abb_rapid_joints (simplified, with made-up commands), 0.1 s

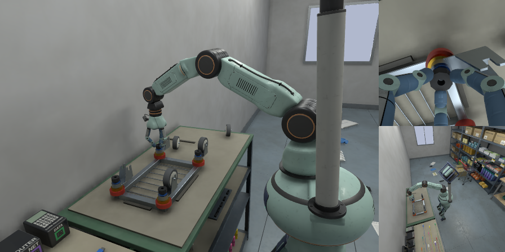R joints 12 51 64 1 59 128, 618 -138 104, -1 0 -100, -78 -63 1, 25, tips 0 -21 146, 16 11 146, -19 9 146. Torso joints 301. Base. Camera 15 852 607, 38 -86 -34, -92 -39 -4
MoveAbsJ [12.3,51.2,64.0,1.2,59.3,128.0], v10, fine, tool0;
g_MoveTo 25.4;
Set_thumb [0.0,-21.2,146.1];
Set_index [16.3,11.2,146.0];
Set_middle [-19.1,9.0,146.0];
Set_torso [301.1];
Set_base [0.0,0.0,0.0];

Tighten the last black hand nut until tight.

MoveAbsJ [12.3,51.1,63.9,1.2,59.5,128.3], v10, fine, tool0;
g_MoveTo 12.0;
Set_thumb [0.0,-22.2,146.1];
Set_index [15.2,11.3,146.0];
Set_middle [-19.2,7.9,146.0];
Set_base [0.0,0.2,0.0];
